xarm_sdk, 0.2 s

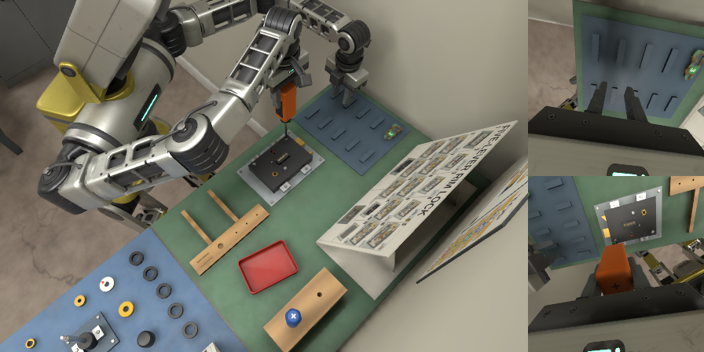R 378 161 211, 0 0 -100, -50 -87 0, 42. L 500 316 81, -1 1 -100, 83 -55 -2, 32. Base. Camera 551 -396 896, -20 43 -88, 95 31 -6
right.set_servo_cartesian([377.8, 161.0, 211.4, -179.9, -0.2, -29.8])
right.set_gripper_position(323)
left.set_servo_cartesian([500.0, 316.0, 81.1, -179.1, -0.1, 56.5])
left.set_gripper_position(248)
base.move(0.0, 0.0, 0.0)

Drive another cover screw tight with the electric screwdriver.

right.set_servo_cartesian([377.5, 161.0, 205.6, -179.9, -0.2, -29.7])
right.set_gripper_position(246)
left.set_servo_cartesian([500.4, 316.4, 80.5, -179.0, -0.1, 56.5])
